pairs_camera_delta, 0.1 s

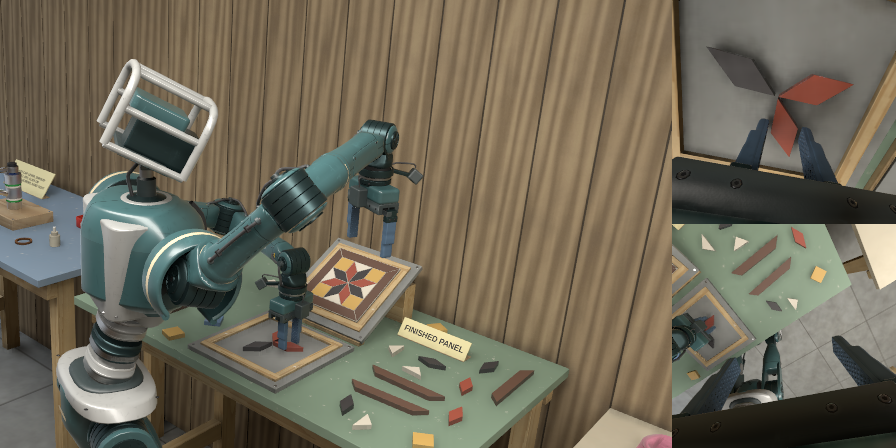R 65 33 1548, -8 94 32, 51 31 -80, 110. L -114 285 1910, -8 94 32, 61 -21 76, 37. Base. Camera 923, 8 -94 -32

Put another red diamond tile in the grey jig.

L: position x=+0 y=-1 z=+0 grip=+7 | base forward=+0 left=+0 turn_left=+0.0
